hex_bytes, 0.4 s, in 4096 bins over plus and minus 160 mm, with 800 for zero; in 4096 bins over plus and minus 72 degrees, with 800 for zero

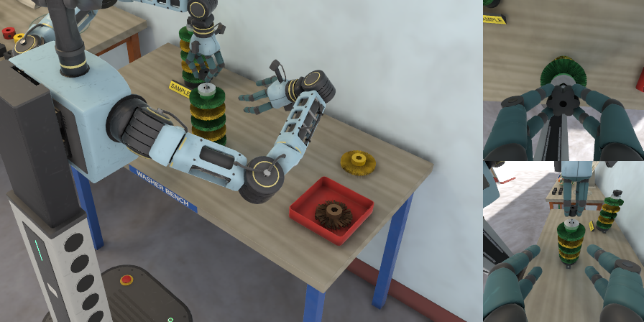R 31 943 1356, -72 47 51, 57 0 82, 67, tips 19 -41 131, 19 42 131, -19 42 131, -19 -42 131. L -109 955 1491, 0 100 0, 80 0 -60, 23, tips 19 19 130, 19 -20 130, -19 -20 130, -19 19 130. Base. Camera 1244, 0 66 75, 100 0 0

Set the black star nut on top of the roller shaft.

8008008008008008006568008008008008008008008008008008008007FC8008288017FF7FCEDC80082781A8007CD8338007CD833800833833800800800
